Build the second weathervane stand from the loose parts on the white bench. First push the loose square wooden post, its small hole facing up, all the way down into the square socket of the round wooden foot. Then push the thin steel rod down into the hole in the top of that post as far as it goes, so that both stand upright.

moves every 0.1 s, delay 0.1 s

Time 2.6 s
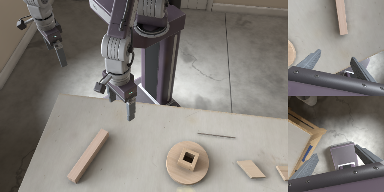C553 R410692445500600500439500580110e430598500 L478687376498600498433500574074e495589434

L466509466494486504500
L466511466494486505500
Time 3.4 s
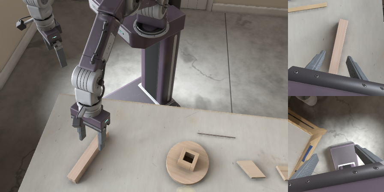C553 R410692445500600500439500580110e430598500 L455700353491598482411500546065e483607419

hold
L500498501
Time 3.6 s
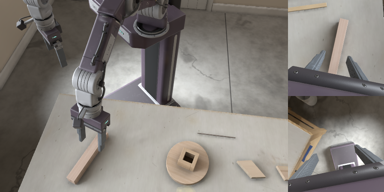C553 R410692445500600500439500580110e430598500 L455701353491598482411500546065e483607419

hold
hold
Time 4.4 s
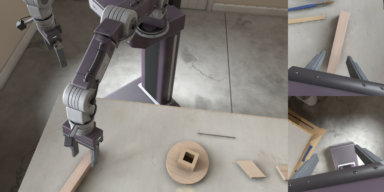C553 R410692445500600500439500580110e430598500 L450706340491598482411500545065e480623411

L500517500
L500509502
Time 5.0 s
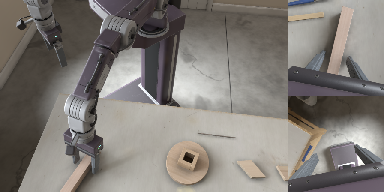C553 R410692445500600500439500580110e430598500 L450714339491598481410501545065e479630409

L500498501500500500460
L500499502500500500460
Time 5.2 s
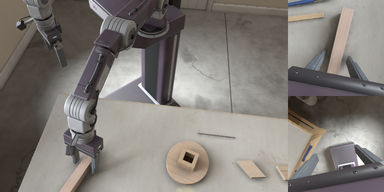C553 R410692445500600500439500580110e430598500 L450713339491598481410500545065e479631409

L500499502500500500460
L500499502500500500471
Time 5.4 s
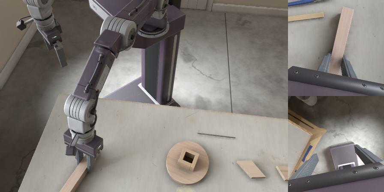C553 R410692445500600500439500580110e430598500 L450714339491598481410500545030e479631409

hold
hold
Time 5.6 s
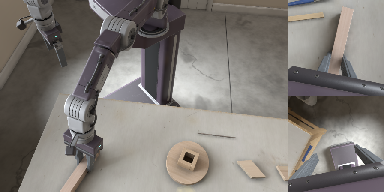C553 R410692445500600500439500580110e430598500 L450714339491598481410500544029e479631409

hold
L501498503
L507498513
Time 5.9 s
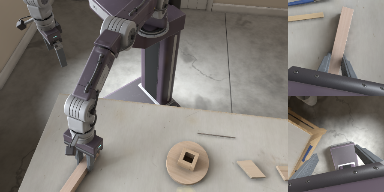C553 R410692445500600500439500580110e430598500 L450714339491598481410500545029e479631409

L513498526
L520498540
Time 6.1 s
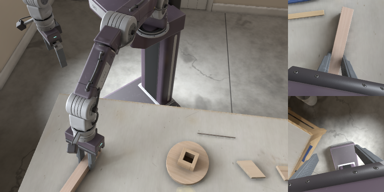C553 R410692445500600500439500580110e430598500 L451714342491598481410500545029e480627410

L524498548500500500500
L525498550
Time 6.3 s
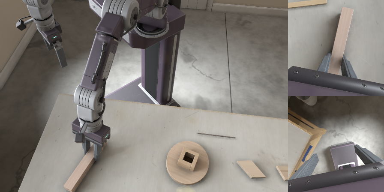C553 R410692445500600500439500580110e430598500 L456713350491598480410500545029e481616414

L523500547
L517501534
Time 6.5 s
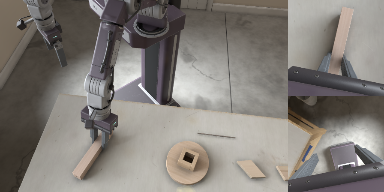C553 R410692445500600500439500580110e430598500 L461713360490597480411500545029e484607419

R500500501 L510501520501500499523
L505500510
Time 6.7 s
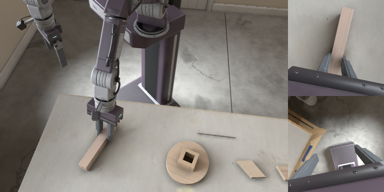C553 R410692445500600500439500580110e430598500 L464713366491598480411500545029e486602422

L502500505501500500500
hold
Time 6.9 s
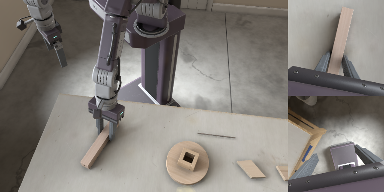C553 R410692445500600500439500580110e430598500 L464713368491598480411501545051e486601423

L500499501501500500500
L498499498506500497500
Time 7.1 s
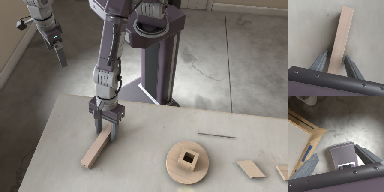C553 R410692445500600500439500580110e430598500 L465714368491598481411500545052e486601423

L497500496512500494500
L497500495515500492500
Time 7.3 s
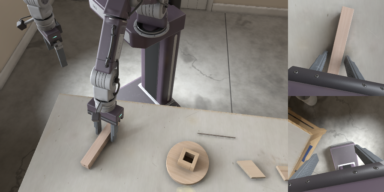C553 R410692445500600500439500580110e430598500 L464714367493599487411500545052e486602422

L497500495516500492500
L497499495515500492500
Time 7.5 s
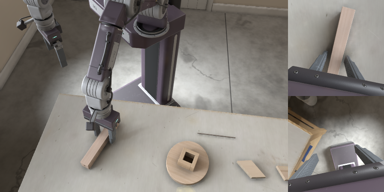C553 R410692445500600500439500580110e430598500 L463714366499600498411500545052e484608418

L497499496514500493500
L498498499509500495500
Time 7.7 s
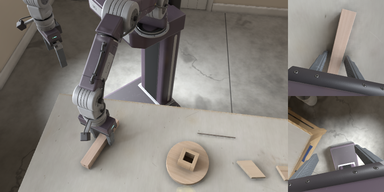C553 R410692445500600500439500580110e430598500 L463714364505599510410500544052e481618413

L500499501
hold
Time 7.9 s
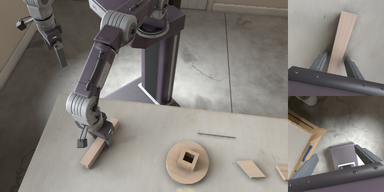C553 R410692445500600500439500580110e430598500 L462714364508598515410500544052e480627410

hold
hold
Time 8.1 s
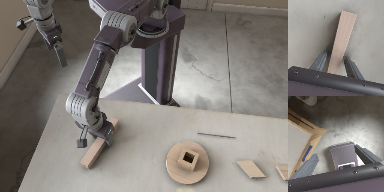C553 R410692445500600500439500580110e430598500 L463714364508598515410501544052e480627410

hold
L500498502
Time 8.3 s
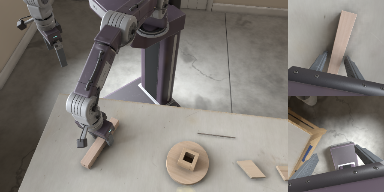C553 R410692445500600500439500580110e430598500 L463714364508598515410501544052e480627410

hold
hold
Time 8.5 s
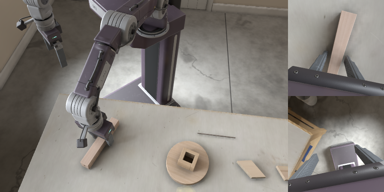C553 R410692445500600500439500580110e430598500 L463713364508599515410501545052e480627410

hold
hold
L500499501500500500460
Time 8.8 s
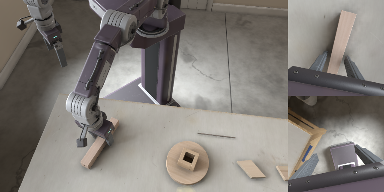C553 R410692445500600500439500580110e430598500 L463713364508599515410501545052e480626410

L500499501500500500460
L500499502500500500460
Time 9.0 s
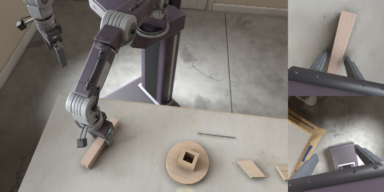C553 R410692445500600500439500580110e430598500 L462713364508598515410501545050e480627410

L500499502500500500465
hold
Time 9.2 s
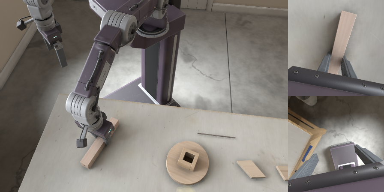C553 R410692445500600500439500580110e430598500 L462713364508598515410500544029e480627410

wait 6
L504489500496497499500
L509479497492494497500
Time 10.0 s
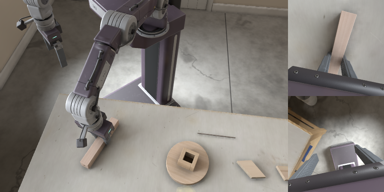C553 R410692445500600500439500580110e430598500 L462713364508598515410500545029e479627410

L515471494489491495500
L521468492488489494500
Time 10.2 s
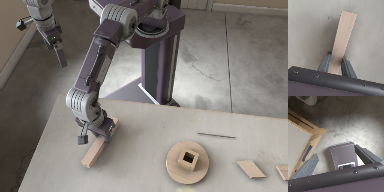C553 R410692445500600500439500580110e430598500 L464710363509599510409504540029e480620412

L526469489487488493500
L528472487487488493500
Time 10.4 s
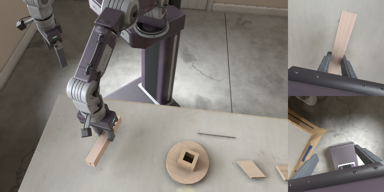C553 R410692445500600500439500580110e430598500 L468703361513599502406512532029e482613416

L530475487487488493500
L531477487486488493500
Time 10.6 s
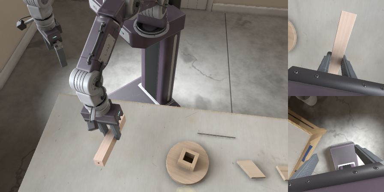C553 R410692445500600500439500580110e430598500 L474697358518598494404519522029e483608418

L531479487486488493500
L531480488487488493500
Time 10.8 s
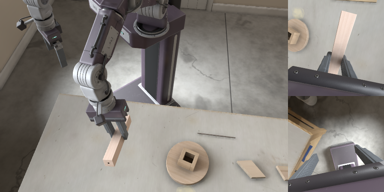C553 R410692445500600500439500580110e430598500 L481693355524596486404525511029e485604421

L532482489487488493500
L532483489486488493500
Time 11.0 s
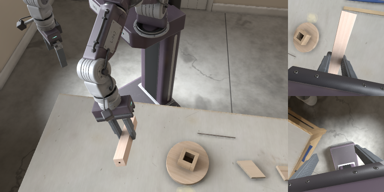C553 R410692445500600500439500580110e430598500 L487689352530593479405531500029e487601422

L531484489486488493500
L531485490486488493500
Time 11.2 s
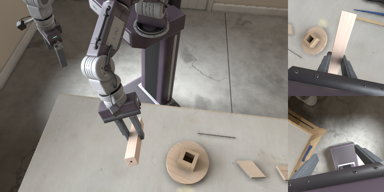C553 R410692445500600500439500580110e430598500 L494685349537589473407535488029e488599424

L531486491487488493500
L531487492487488493500
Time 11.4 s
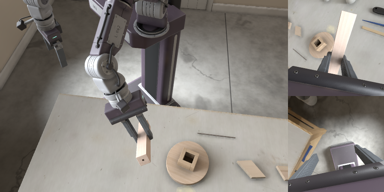C553 R410692445500600500439500580110e430598500 L501682347543584468410537476029e489598424

L530487492486488493500
L530489493486488493500
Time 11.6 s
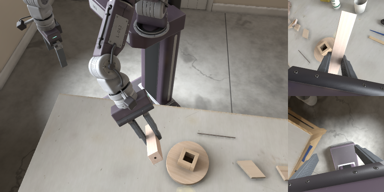C553 R410692445500600500439500580110e430598500 L508680345550579465415539465029e490598424

L529490493487488493500
L529491494487488493500
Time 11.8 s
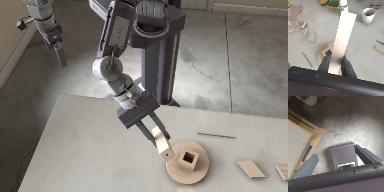C553 R410692445500600500439500580110e430598500 L514678343557572462420539454029e490599424

L528492494486488493500
L528494495486488493500
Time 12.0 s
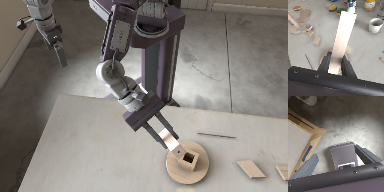C553 R410692445500600500439500580110e430598500 L520676341564566461427538443029e491600422

L527496496486488493500
L526497496487488494500
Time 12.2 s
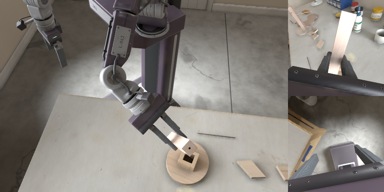C553 R410692445500600500439500580110e430598500 L526675340571558461434535433029e491602420

L524500496487489494500
L522503498487489493500
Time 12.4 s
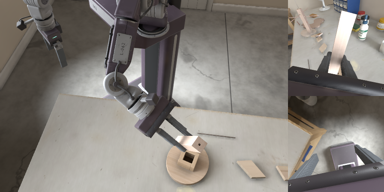C553 R410692445500600500439500580110e430598500 L532675339577551462442531424029e492605418

L516506500489490494500
L510507502491493496500
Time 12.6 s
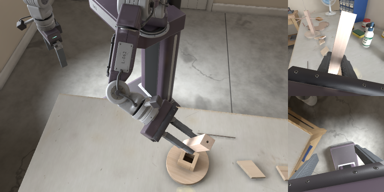C553 R410692445500600500439500580110e430598500 L537676338582544464450526417029e492610414

L504505503495496498500
hold
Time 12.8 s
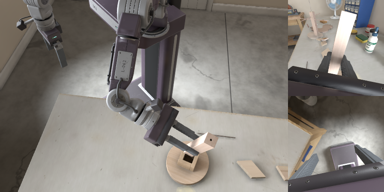C553 R410692445500600500439500580110e430598500 L539677338586539466456521413029e492614412

hold
hold
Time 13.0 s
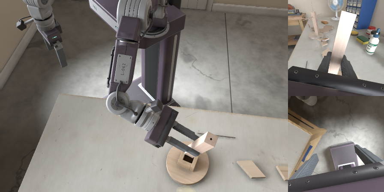C553 R410692445500600500439500580110e430598500 L539678338586538467457521412029e491615412

L499507500500501499500
L499514499
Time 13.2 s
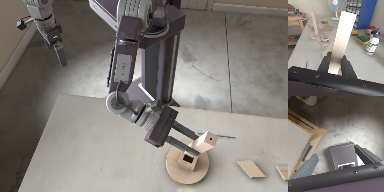C553 R410692445500600500439500580110e430598500 L539678338586538467457521412029e491615412

L499514500
L500509500
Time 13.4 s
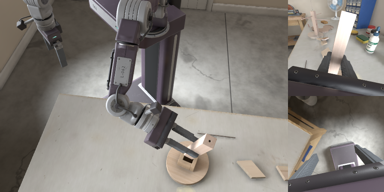C553 R410692445500600500439500580110e430598500 L539681337587537466457521412029e491617411

L501503499499501500500
L502499499497500499500
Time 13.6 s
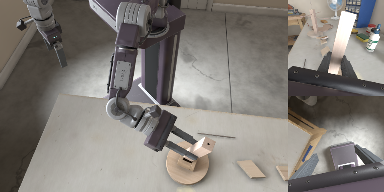C553 R410692445500600500439500580110e430598500 L539684337586537466457521412029e491619410

L501499501494500498500
L499499504492500497500
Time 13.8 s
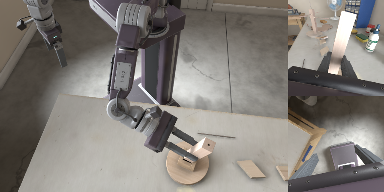C553 R410692445500600500439500580110e430598500 L539684336587536465456520412029e491620410

L498499507489500496500
L497498509487500496500
